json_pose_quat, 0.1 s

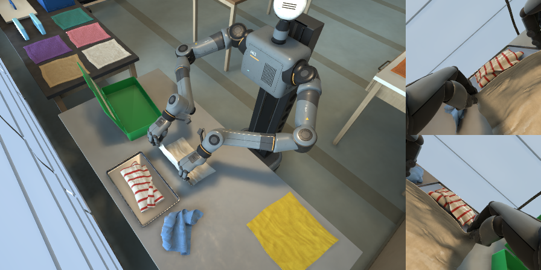R 720 -67 112, 21 1 -98, 98 3 21, 0, tips 13 42 122, 24 48 124, 6 53 127, -13 48 121. L 719 140 117, 20 -2 -98, -98 8 -20, 0, tips 13 -43 123, 24 -49 124, 6 -51 127, -13 -48 120. Base. Camera 1023 589 1106, -40 -45 -80, -77 64 3
{"right": {"position": [0.720, -0.067, 0.112], "rotation": [0.072, 0.693, 0.713, 0.078], "gripper": 0.000, "thumb": [0.013, 0.042, 0.122], "index": [0.024, 0.048, 0.124], "middle": [0.006, 0.053, 0.127], "ring": [-0.013, 0.048, 0.121]}, "left": {"position": [0.719, 0.140, 0.117], "rotation": [0.068, -0.673, 0.733, -0.075], "gripper": 0.000, "thumb": [0.013, -0.043, 0.123], "index": [0.024, -0.049, 0.124], "middle": [0.006, -0.051, 0.127], "ring": [-0.013, -0.048, 0.120]}, "base": [0.000, 0.000, 0.000]}

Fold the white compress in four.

{"right": {"position": [0.723, -0.068, 0.109], "rotation": [0.073, 0.693, 0.713, 0.078], "thumb": [0.022, 0.077, 0.103], "index": [0.022, 0.027, 0.113], "middle": [0.006, 0.036, 0.118]}, "left": {"position": [0.722, 0.140, 0.115], "rotation": [0.068, -0.673, 0.732, -0.076], "thumb": [0.022, -0.079, 0.103], "index": [0.022, -0.025, 0.112], "middle": [0.006, -0.036, 0.118], "ring": [-0.012, -0.049, 0.120]}}
